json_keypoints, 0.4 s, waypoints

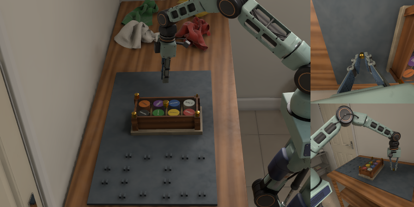R 520 -401 87, 11 1 -99, -16 99 -1, 17. Base. Camera 548 1333 1261, 1 -80 -60, -100 4 -7
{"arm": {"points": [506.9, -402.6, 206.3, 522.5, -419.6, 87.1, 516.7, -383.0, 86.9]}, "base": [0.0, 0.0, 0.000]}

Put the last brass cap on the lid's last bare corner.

{"arm": {"points": [424.0, -284.9, 250.7, 438.2, -297.7, 131.3, 433.5, -268.3, 131.3]}, "base": [0.2, 0.0, 0.000]}
